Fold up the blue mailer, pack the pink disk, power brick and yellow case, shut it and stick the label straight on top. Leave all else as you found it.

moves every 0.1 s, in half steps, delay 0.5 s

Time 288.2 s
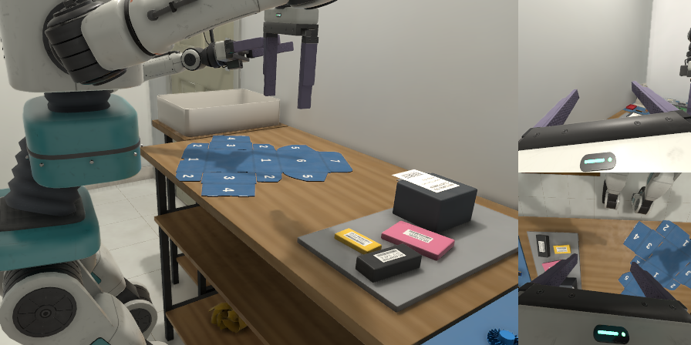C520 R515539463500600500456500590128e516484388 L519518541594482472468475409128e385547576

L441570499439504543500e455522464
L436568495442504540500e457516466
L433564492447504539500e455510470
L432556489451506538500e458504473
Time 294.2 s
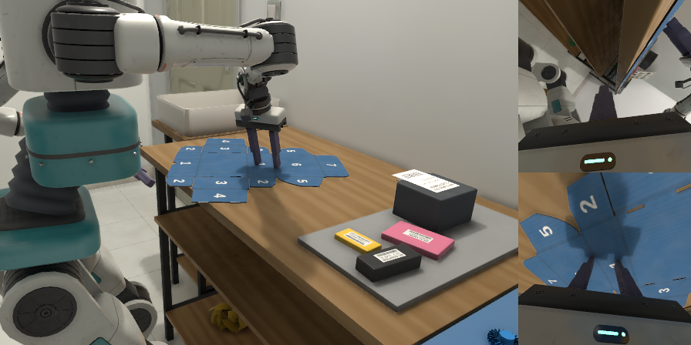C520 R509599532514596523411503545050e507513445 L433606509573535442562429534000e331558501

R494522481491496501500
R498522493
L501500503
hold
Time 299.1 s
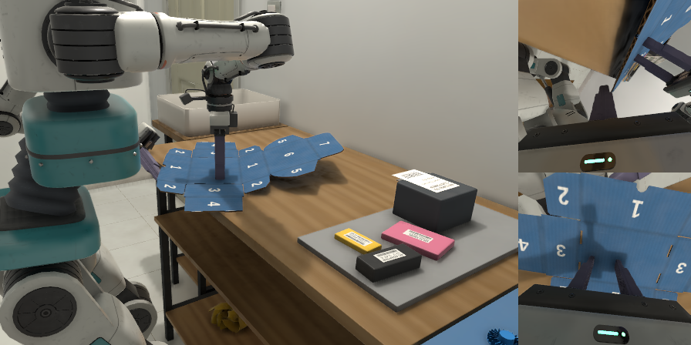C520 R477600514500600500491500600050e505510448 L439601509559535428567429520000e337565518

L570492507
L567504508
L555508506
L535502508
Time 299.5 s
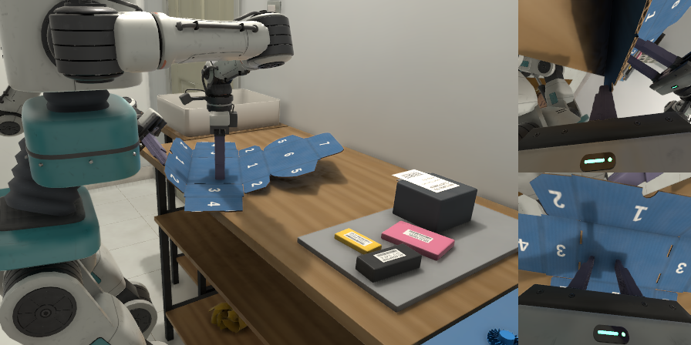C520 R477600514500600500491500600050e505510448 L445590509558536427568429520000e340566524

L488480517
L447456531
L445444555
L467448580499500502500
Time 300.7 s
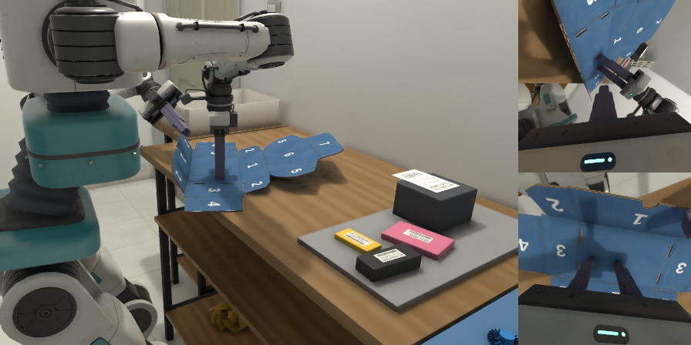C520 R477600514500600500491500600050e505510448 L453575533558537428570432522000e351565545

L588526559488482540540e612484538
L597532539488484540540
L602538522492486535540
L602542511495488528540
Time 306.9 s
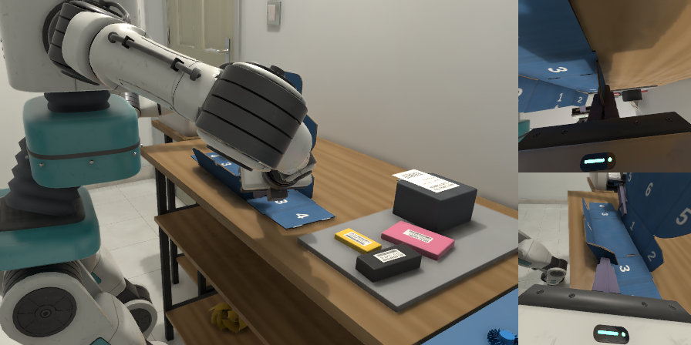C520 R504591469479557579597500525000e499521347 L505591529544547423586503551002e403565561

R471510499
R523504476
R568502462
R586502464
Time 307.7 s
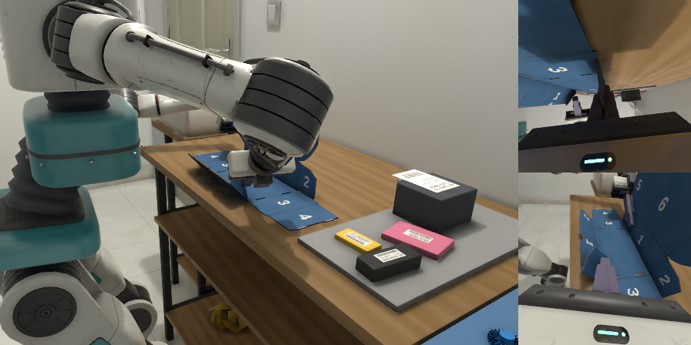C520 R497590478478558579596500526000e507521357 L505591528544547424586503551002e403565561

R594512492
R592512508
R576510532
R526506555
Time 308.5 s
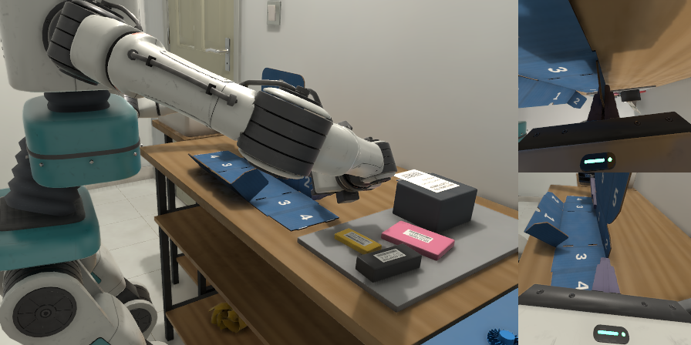C520 R537594472477557579596500527000e508529361 L505591528544547424586503552002e403565561

R429500510
R438498532 L503502503500496500500
R453494552
R474490565 L503502503
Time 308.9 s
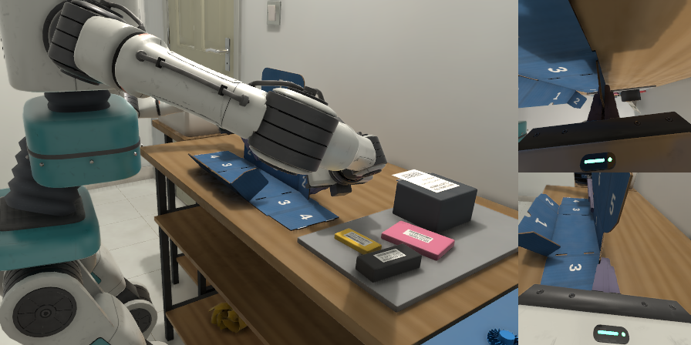C520 R532594479478557579596500527000e511530367 L505591528544547423586503551002e403565561

R494486568
R510486558
R518494529
R517504470
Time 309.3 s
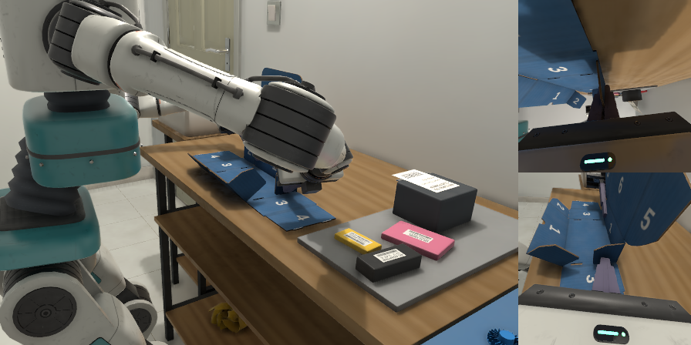C520 R518594483479557579596500526000e509527363 L505591528543547423586503550002e403565561

R511508417500500500500
R508500397496498499500e469480424
R507490399492492497540
R506482401489488494540
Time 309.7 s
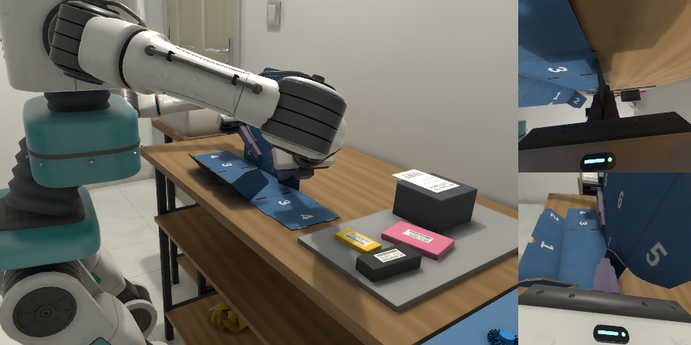C520 R517591496478558579596500527000e514527374 L505591528544547424586503552002e403565561

R509482399487486494540
R511484398487484495540
R515490400485484495540
R521502400485484495540
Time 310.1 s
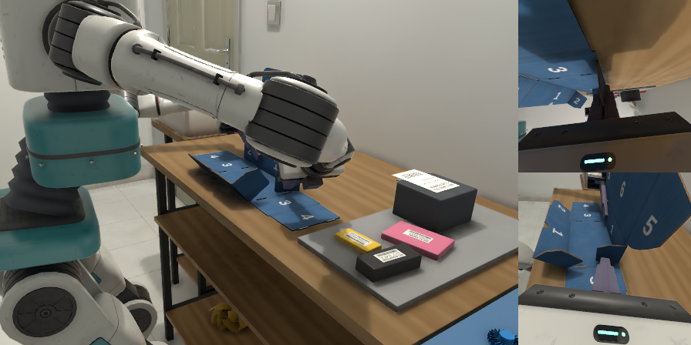C520 R520592479478559577596500528000e510526363 L505591528544547424586503552002e403565561

R524510405485482495540
R524512417485484495540
R519512437487486495527
R509508467492492497500
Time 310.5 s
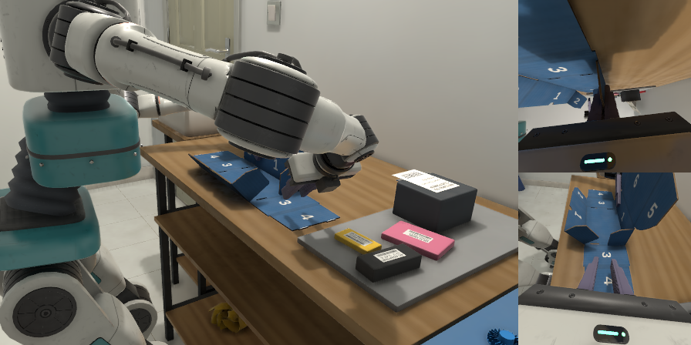C520 R522588457473567569593499538040e503520351 L505591528544547424586503552002e403565561

hold
hold
hold
hold
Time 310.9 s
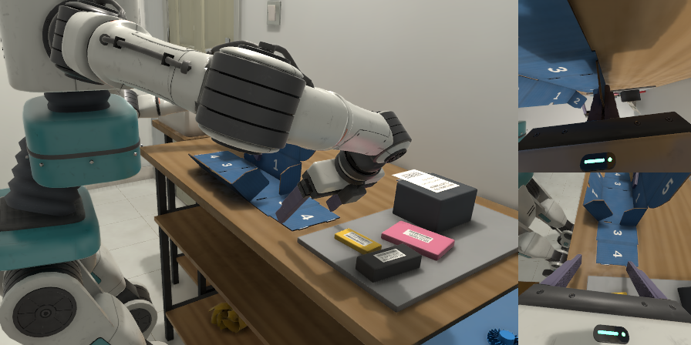C520 R527590438468575558588500548115e499517346 L505591528544547424586503552002e403565561

R501506503 L500494500497500497500
R500512506500498500500 L500484500495500496500
R499514508 L502478501493500496500
R500514506 L502476501494500494500
R501514504 L500478500494500494500
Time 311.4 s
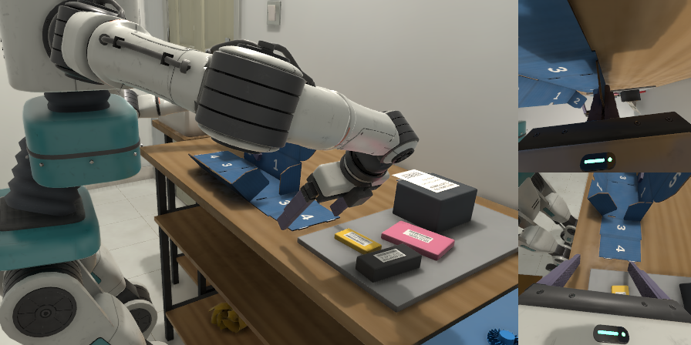C520 R527590435467576556586500550115e499517346 L505591528544547424586503552002e403565561

R497514509500498500500 L500480500493500496500
R485514526e511500512 L500488500495500496500
R476514540
R481504530 L500508500502500501500
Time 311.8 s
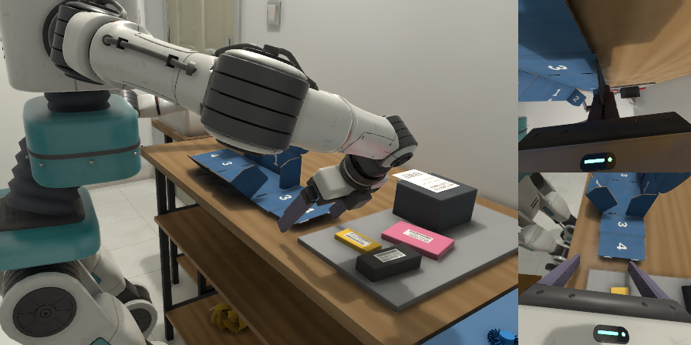C520 R527593436467576555586500551115e500518347 L505588528545543422586503552002e403565561

R492492512 L500518500504500501500
R494464511 L500522500506500502500
R487442521 L500522500508500503500
R481434530501500496500 L500522500507500504500
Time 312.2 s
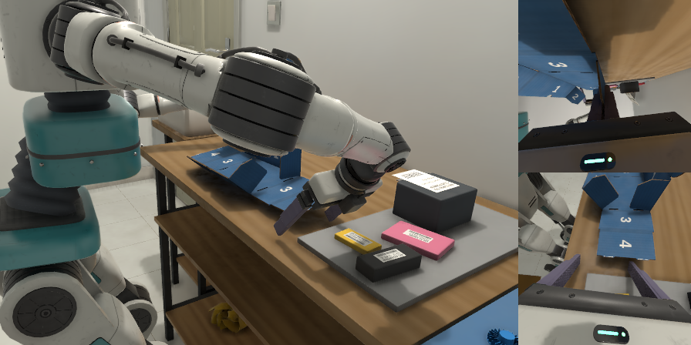C520 R525596440466576555585500552115e501518349 L505584528546540421586503551002e402565561

R474438533504500493500 L500522500507500504500
R468442538508500490500 L500514500
R461452540505502487500
R452476543496512480500
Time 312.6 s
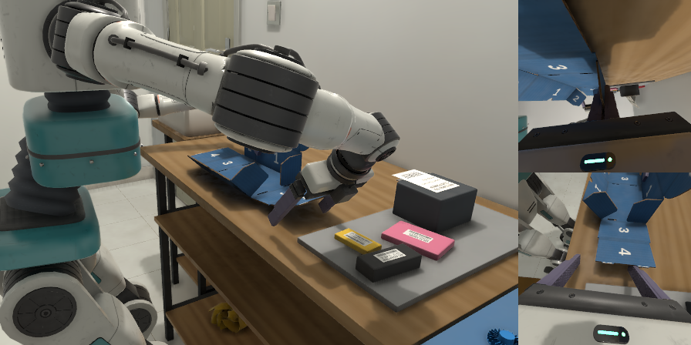C520 R522591445466576555586500552115e502518350 L505588528546543422586503552002e402565561

R447496545488522473500
R442518540482526471500
R441536531477526473500
R442544527477528475500e560528592
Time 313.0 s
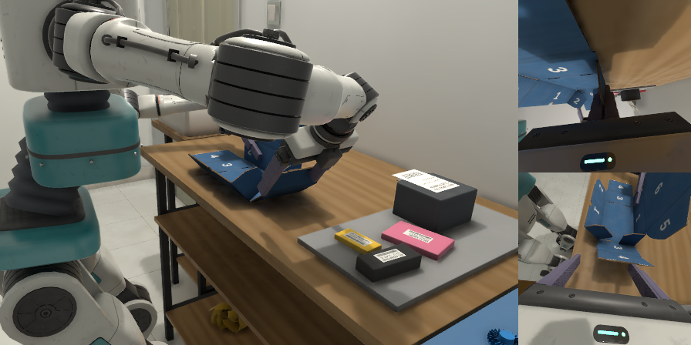C520 R516578452472577557586493551115e501514348 L505591528544546423586503552002e403565561

R457538534474532476500e571546634
R473528542469534479500e569544677
R490518543468532481500
R521500543478522484500
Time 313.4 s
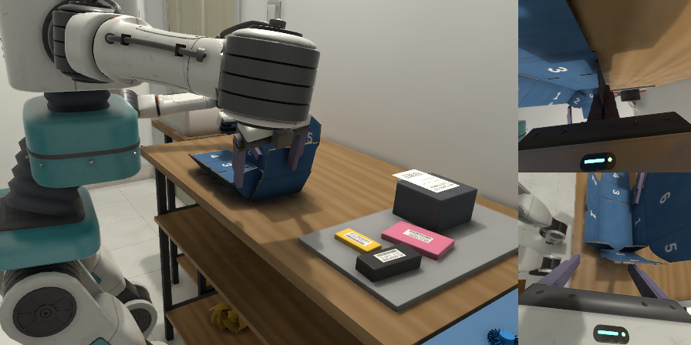C520 R504579461497586551590480539115e503512350 L505591528545546423586503552002e403565561

R552480541489508490500
R559466537497498495500
R548462538501490496500
R523476539501482498500
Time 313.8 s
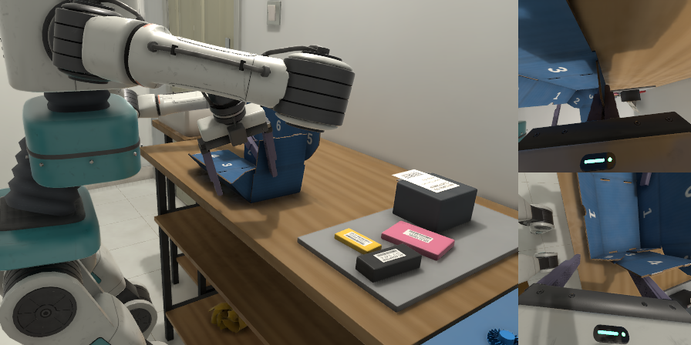C520 R496586468522593529593471523115e517520378 L505591528544547424586503552002e403565561

R496494543500474500500
R479508548501464504500
R474520544497458508500
R481530532491450508500
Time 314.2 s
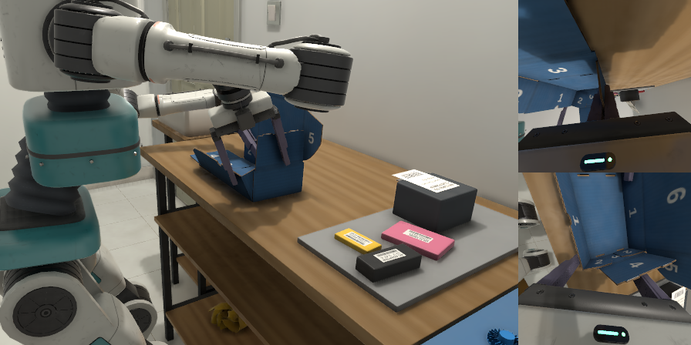C520 R505582477529593521592467520115e521518397 L505591529545547424585503553002e402565561

R486534510484442503500
R493530478480428495500
R496522456480416489500
R507516449479412487500
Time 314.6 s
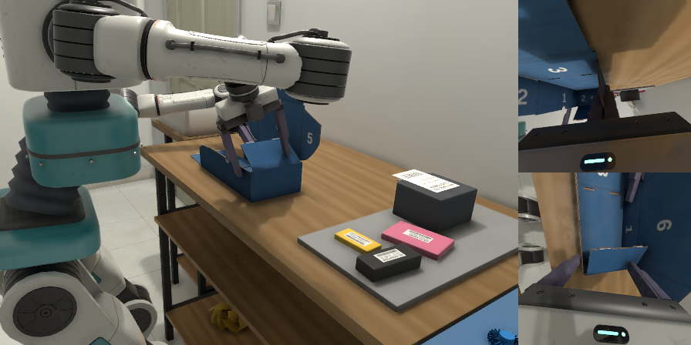C520 R505581485523594525586468540115e521516400 L505591529545547424585502552002e402565561

R519512456477412486500
R535508472475412485500
R547506486476412483460e501474509
R551508498476412483460e502476520
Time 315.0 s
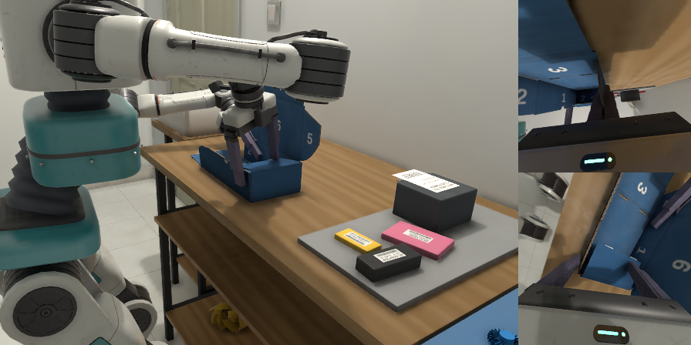C520 R502586485513597522557475578116e521516402 L505591529545547424585503552002e403565561

R546512507479420487460e500484525
R523524514488452492500
R501532517496484494500
R492528516499498497460
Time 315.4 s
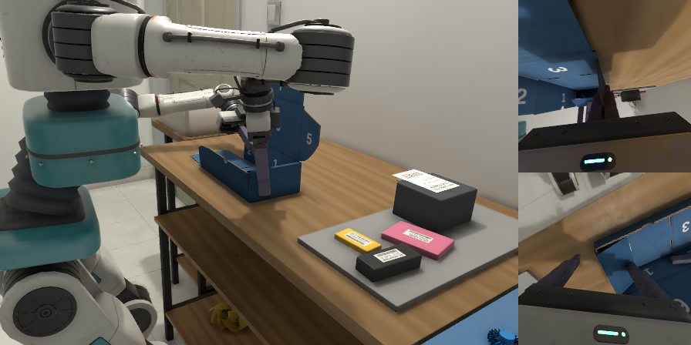C520 R508588478512598514492486599115e521512396 L505591528544547424586503552002e403565561

R494518511501500498460
R497508503501500498460
R500502500500500500465
hold
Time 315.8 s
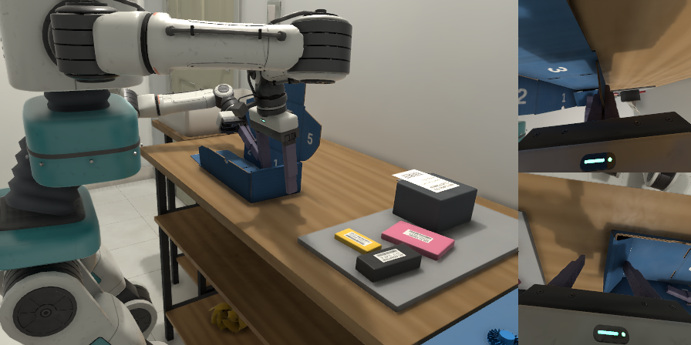C520 R515592480514599509448499586082e521509401 L505591528545547424585503552002e403565561

hold
R499500502
R499498502
hold
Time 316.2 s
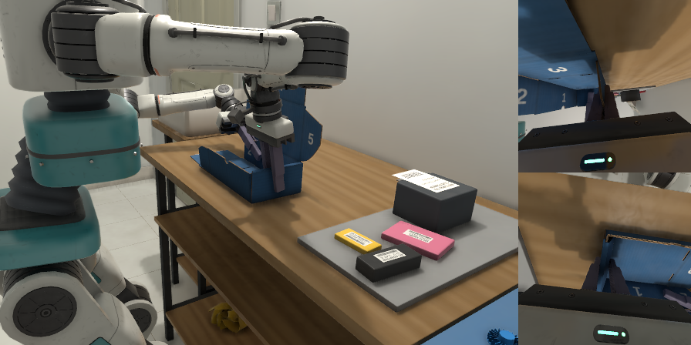C520 R513595482515598510448500585016e521512404 L505591528545547424585503552002e403565561

R499498504500500500500
hold
R499498502
R499500502
R499506502
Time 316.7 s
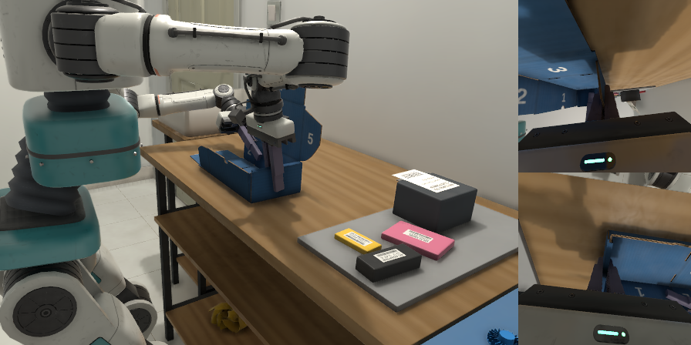C520 R514595481515598509448500585009e521511404 L505591528545547424585503552002e403565561

R499512502
R499518502
R499524502
R499530502
R500538500
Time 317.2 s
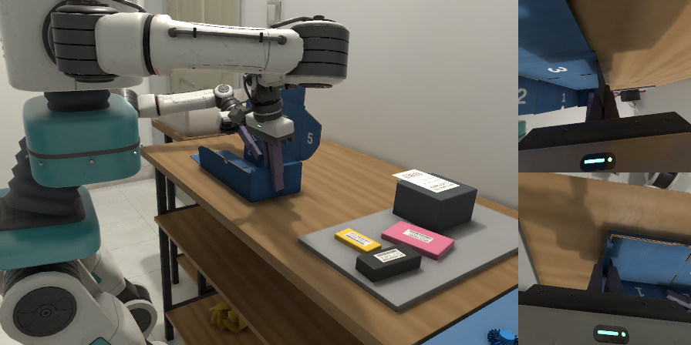C520 R514595481515598509448500585009e521511404 L505591528545547424585503552002e403565561

R500544500
R498546499
hold
R496534499
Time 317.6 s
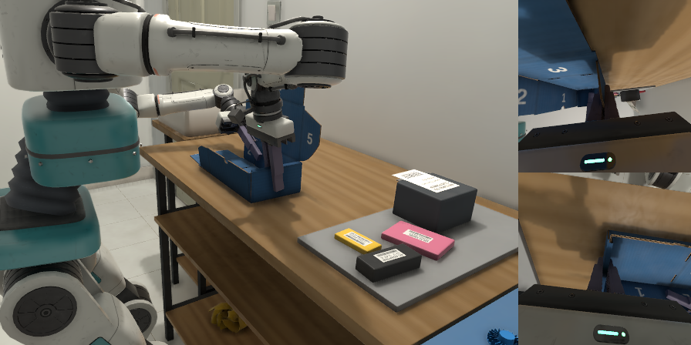C520 R514595481515598509448500585009e521512405 L505591528545547424585503552002e403565561

hold
hold
R496518499
R496506499 L502502501500502500510
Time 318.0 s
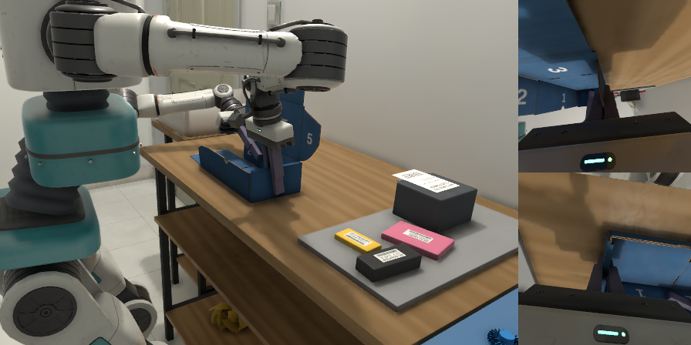C520 R514597482516598509448501585010e521513405 L505591528545547424585503552002e403565561

R496504499
L500502500500500500500
hold
hold
L502500501
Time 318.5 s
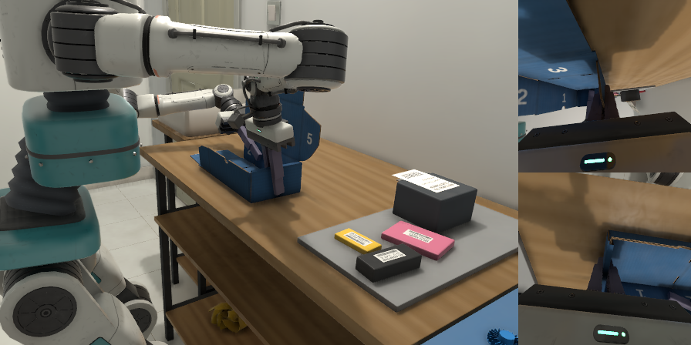C520 R514597482516598509448500585009e521513405 L505591528545547424585502552002e402565561

L498500506
L484502528
L467506554502500501500
L459506566509500503500
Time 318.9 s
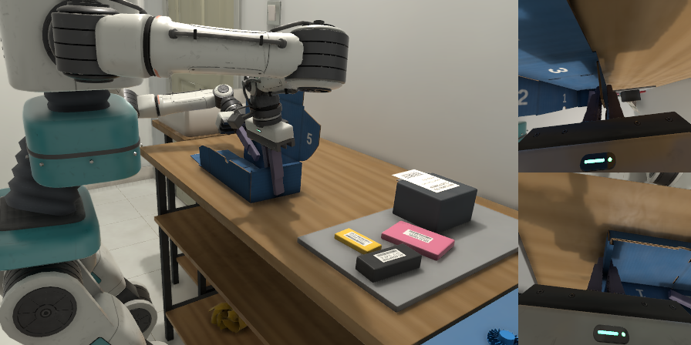C520 R514597482516598510448500586009e521513404 L505591528545547424586503552012e402565561

L456508567518500508500
L456508567518496508500
L463508566515488507487
L491508556508482503500
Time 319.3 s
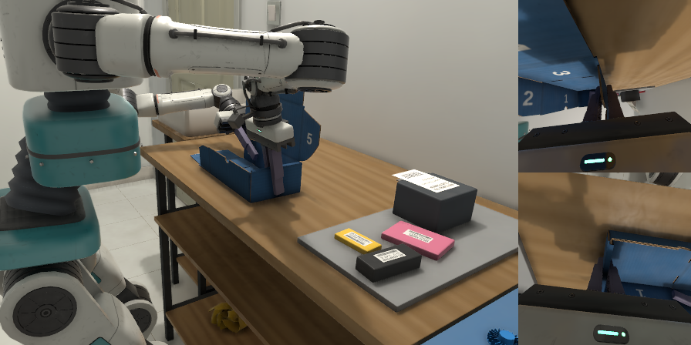C520 R514597482516598510448500586009e521513404 L503592532545547424586502552012e401565561

L522506541501476498500
R498504499 L533506496496472499500
L525504451496472499500
L493498441499484497500
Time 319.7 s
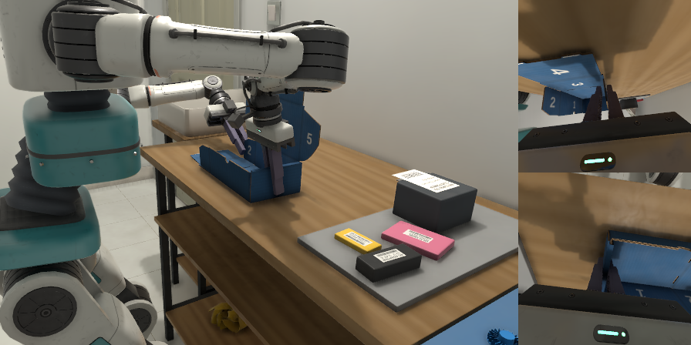C520 R514597482516598510448500586009e521513404 L493593547544558431584500554012e395560567

L460496449
L458498443
L472498433e461498495
L497496429
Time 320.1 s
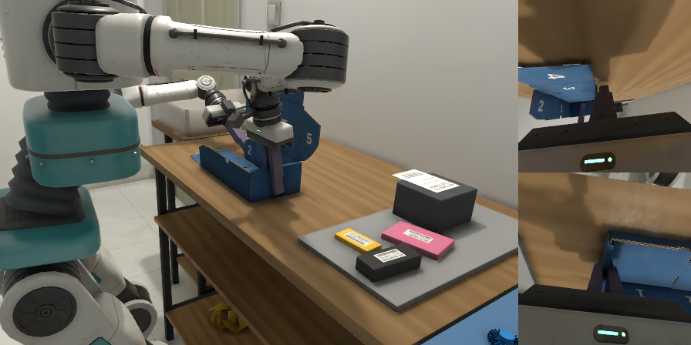C520 R514597482516598510448500586009e521513404 L497594551556558441573500569000e389560567

L519494432
L542490445
L556488460
L556490477
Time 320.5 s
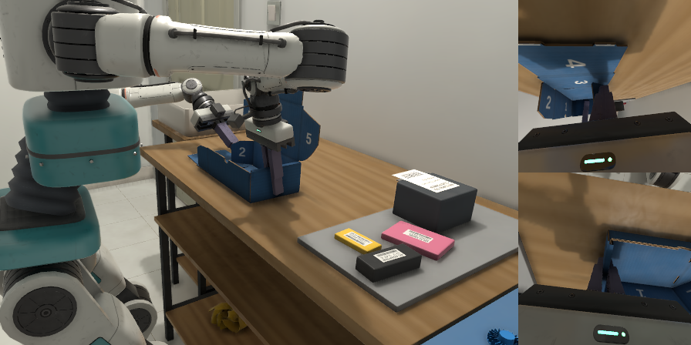C520 R513597482515598510447500585009e521513404 L490594538559557444569499572000e378561564

L543494498
L488504523
L432512545500498500500
L400512546
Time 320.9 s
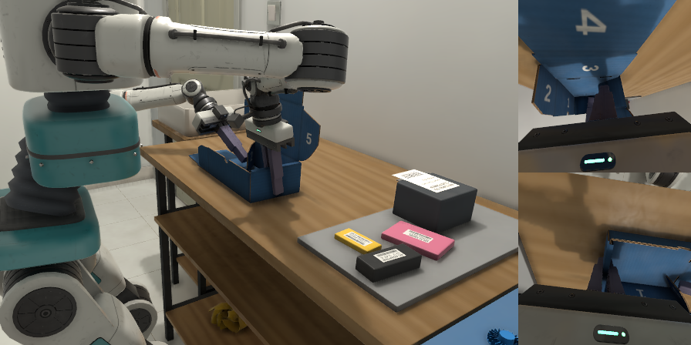C520 R513597482516598510448500585009e521513404 L496592525559557443569500572000e380564563

L395508536
L392506531
L392504527
L392504508e398452476
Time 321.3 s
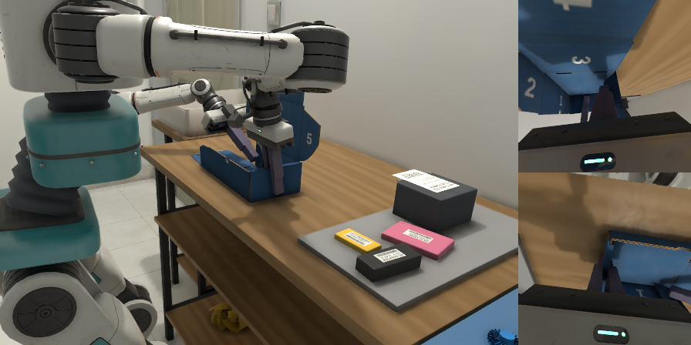C520 R514597482516598510449500586009e521513405 L498592527559557443570500572000e387565562

L401504486e410464461
L450504454e450484473
L504504434e497504497
L541502465
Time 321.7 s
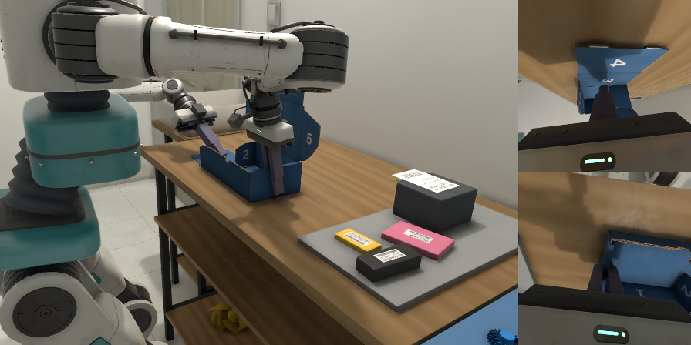C520 R514597482516598510448500586009e521513404 L475593535559557444569500572000e363556565

L559498495
L570498498
L572496488
L563490469
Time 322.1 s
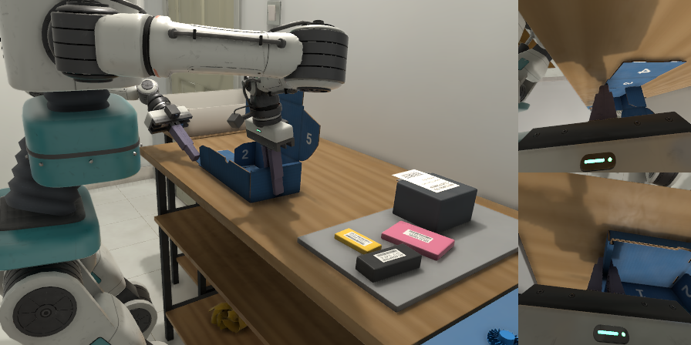C520 R514597481516598509448501585009e521513404 L460594530560558444569499573000e346548559

L552488452
L530490436
L511490432
L493492439
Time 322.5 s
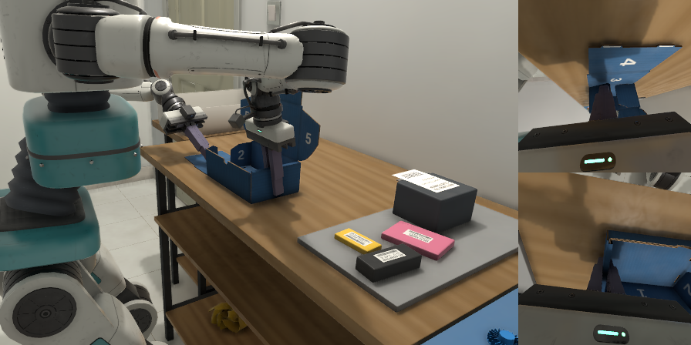C520 R513597481515598509447500585009e521513404 L473594528559558444569500572000e356552563

L484494459
L485502506
L490508549
L492508573
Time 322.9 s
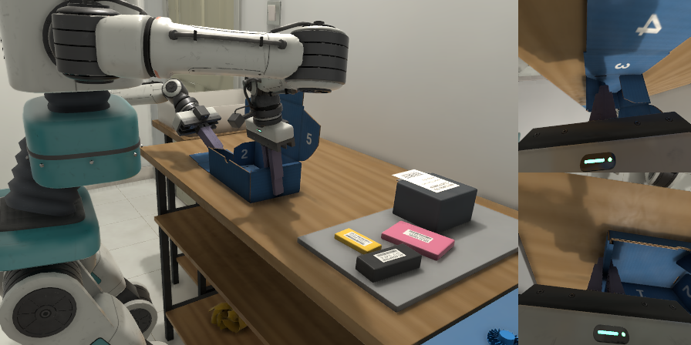C520 R513597482515598509448500585009e521513404 L482592517559558443569500572000e367559563

L491502575503504499500
L489494575521524488500
L488490574541546478500
L486488573549556472500
